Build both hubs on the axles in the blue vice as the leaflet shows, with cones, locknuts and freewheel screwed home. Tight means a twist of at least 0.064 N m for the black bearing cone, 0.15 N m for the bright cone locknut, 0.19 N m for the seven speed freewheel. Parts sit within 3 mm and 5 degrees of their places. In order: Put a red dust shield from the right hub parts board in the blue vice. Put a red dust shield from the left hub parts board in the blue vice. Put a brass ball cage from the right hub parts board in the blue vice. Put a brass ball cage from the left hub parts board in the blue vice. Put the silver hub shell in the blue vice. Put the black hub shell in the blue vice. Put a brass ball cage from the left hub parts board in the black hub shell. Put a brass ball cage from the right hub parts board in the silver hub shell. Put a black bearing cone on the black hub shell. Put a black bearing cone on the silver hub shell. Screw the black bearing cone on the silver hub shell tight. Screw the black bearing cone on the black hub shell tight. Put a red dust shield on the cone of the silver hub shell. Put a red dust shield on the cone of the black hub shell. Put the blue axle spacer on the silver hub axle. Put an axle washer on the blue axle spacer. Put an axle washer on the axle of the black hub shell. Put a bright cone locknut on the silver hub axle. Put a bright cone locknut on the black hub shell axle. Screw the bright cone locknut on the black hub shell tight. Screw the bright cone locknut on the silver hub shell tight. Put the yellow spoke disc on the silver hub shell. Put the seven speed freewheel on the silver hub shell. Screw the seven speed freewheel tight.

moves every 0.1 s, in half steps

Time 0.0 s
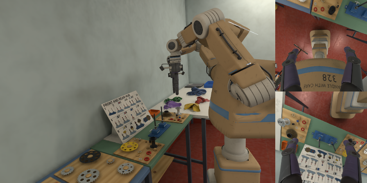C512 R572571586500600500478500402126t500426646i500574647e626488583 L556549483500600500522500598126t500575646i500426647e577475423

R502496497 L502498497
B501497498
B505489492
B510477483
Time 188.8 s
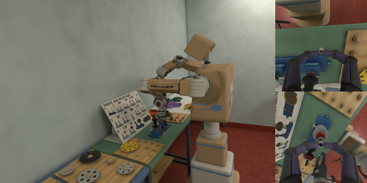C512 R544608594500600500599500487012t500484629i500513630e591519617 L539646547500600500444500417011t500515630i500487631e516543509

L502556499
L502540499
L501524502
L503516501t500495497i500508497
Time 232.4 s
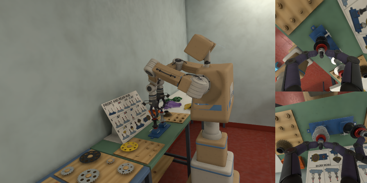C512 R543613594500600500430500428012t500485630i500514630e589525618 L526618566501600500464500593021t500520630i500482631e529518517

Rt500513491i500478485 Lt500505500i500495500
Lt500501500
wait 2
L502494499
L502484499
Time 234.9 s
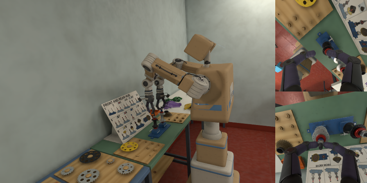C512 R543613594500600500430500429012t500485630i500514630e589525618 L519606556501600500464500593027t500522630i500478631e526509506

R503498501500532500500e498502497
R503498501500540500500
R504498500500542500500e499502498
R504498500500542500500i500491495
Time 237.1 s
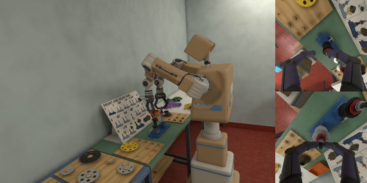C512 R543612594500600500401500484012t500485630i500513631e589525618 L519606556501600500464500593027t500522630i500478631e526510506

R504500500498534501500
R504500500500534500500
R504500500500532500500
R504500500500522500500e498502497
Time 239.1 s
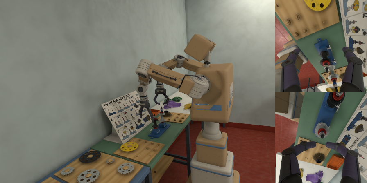C512 R546602598500600500403500523028t500477631i500522631e594517621 L509613548504600509436496577126t500573646i500428647e516517493

R541504576500482500500e534498557 L461526468510462496500t500502500i500498500
R528516567500470500500e524504542 L461526468510462496500e470546445
R519524557499464498500 L460528463508462495500e473550446
R515526554500462500500 L459528462508460495500
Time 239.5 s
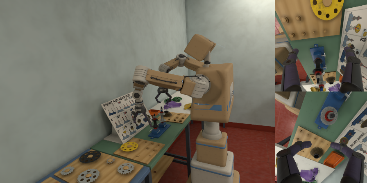C512 R552605612500600500400500505048t500467630i500532630e600517631 L501619541504599516418494557126t500575646i500426647e510525481

R516528556500462500500 L460528463510460496500
R516526556502464499500 L461526465510462496500
R516526556502464499500 L460524466510462496500
R515526557500462500500 L460526466510462496500
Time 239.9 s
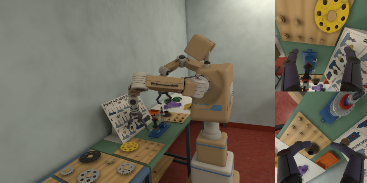C512 R554611624500600500402500479048t500467630i500532630e603519637 L492625534502597523405495532126t500575646i500426647e508532471

R515528557501462502500 L460528466510460496500
R515528557501462502500 L461526465508462495500
R516528556500462500500e510530524 L460526463508462495500
R516526556500462500500e513536528 L461526465510462496500
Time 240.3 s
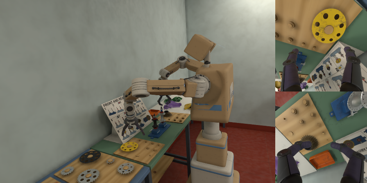C512 R557617636500600500412500453048t500467630i500532630e606523642 L483631527499596529400497504126t500575646i500426647e507538463

R516526556500462500500e510536524 L466524469510464496500
R516528559501462502500e508536521 L472522475508468497500
R515528557501462502500e507538519 L479522482504480500500
R516528556501462502500e508534516 L489522490503490501500
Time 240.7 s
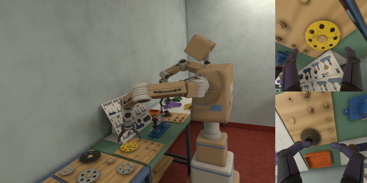C512 R559624647500600499428500431048t500467630i500532630e609530647 L476637522494594534401500483126t500575646i500426647e508543458

R515526554502464499500e501532509 L498514497
R515526554502464499500e500532507 L502506499500498500500
R513524546501468502500e498530504
R512522537501472502500e502528506 L504498500
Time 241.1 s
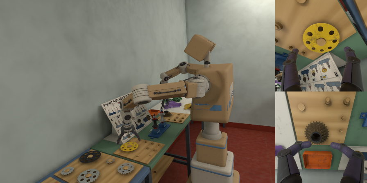C512 R562630658500600500447500415048t500467630i500532630e611536650 L475639522494594534402500481126t500575646i500426647e508545458

R509522525501482502500
R506520513
R503512505500498500500 L502496499
R504506500
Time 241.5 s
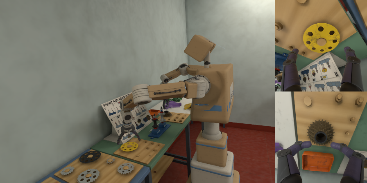C512 R562634662500600500454500411048t500467630i500532630e611540650 L476639522493594534402500481126t500575646i500426647e508545457

hold
hold
R502498499
hold
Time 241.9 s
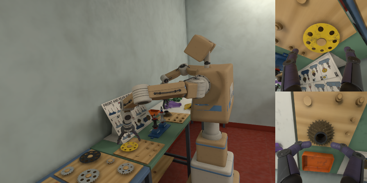C512 R562634662500600500454500411048t500467630i500532630e611540650 L476639521493594534402500481126t500575646i500426647e508545457

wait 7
R504498500
hold
R504498500
hold
hold
L502508499
L502520499
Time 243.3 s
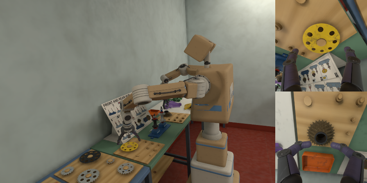C512 R563634662500600500454500411048t500467630i500532630e611540650 L476640522493594534402500481126t500575646i500426647e508546458

L502532499
L499532498e496518519
L499530498e499516517
L500522500e498516515
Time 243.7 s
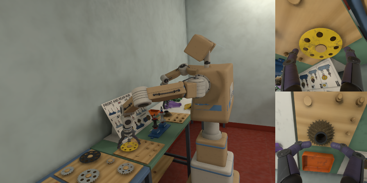C512 R562634662500600500454500411048t500467630i500532630e611540650 L475647521494594534402500481126t500575646i500426647e507549460

L504514500e499512510
L503504501
hold
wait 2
L503498498t500495500i500505500
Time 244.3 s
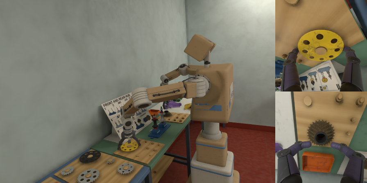C512 R563634662500600500454500411048t500467630i500532630e611540650 L475649522494594534402500481126t500575646i500426647e507550461

hold
Lt500496500
Lt500499500
Lt500495501i500508502
Lt500493502i500512503
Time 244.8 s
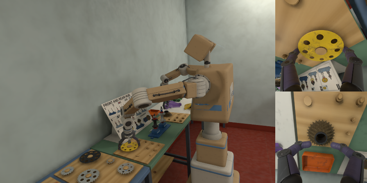C512 R563634662500600500454500411048t500467630i500532630e611540650 L475649521494594534402500481120t500568647i500432647e507550461

Lt500493502
Lt500494501i500510502
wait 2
Lt500494501i500510502
Li500511502
hold
L502494499
L502484499
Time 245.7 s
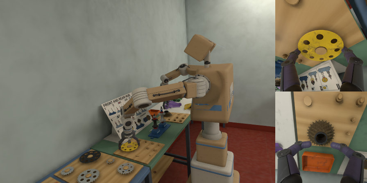C512 R563635662500600500454500411048t500467630i500532630e611540650 L475649521494594534402500481115t500566647i500434647e507550461

L502468499
L503452498
L503432501
L503410501
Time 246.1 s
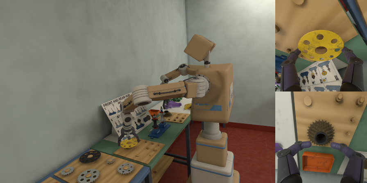C512 R562634662500600500454500411048t500467630i500532630e611540650 L475640521493594534402500481115t500566647i500434647e508545458

L503394501
L507388503
L518392517e508442505
L537408536e505450518
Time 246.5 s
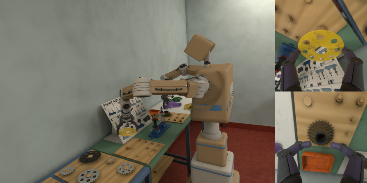C512 R563634662500600500454500411048t500467630i500532630e611540650 L476619522493594534402500481115t500566647i500434647e510534454

L555428557e501458532
L571456571e497474544
L578474579499498498500e495480560
L582480581e495486567
